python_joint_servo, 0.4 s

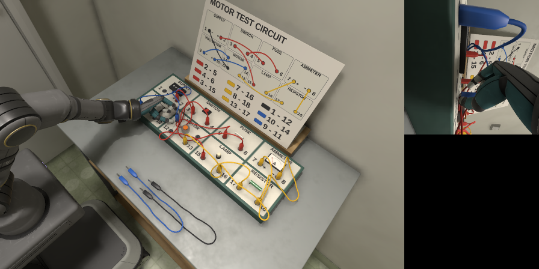R joints 34 30 39 124 -140 61 95, 557 -103 51, 35 -75 -56, 92 16 37, 12, tips 12 22 104, 13 57 106, 5 37 62. Torso joints 427. Base. Camera 219 -493 744, 42 33 -84, 67 -74 4
arm.servo_j([0.600, 0.529, 0.687, 2.160, -2.445, 1.068, 1.655])
arm.gripper.move(0.012)
arm.move_thumb(0.012, 0.022, 0.104)
arm.move_index(0.013, 0.057, 0.106)
arm.move_middle(0.005, 0.037, 0.062)
torso.move(0.427)
base.move(0.000, 0.000, 0.000)

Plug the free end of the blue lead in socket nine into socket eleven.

arm.servo_j([0.609, 0.522, 0.675, 2.138, -2.420, 1.011, 1.599])
arm.gripper.move(0.013)
arm.move_index(0.013, 0.057, 0.105)
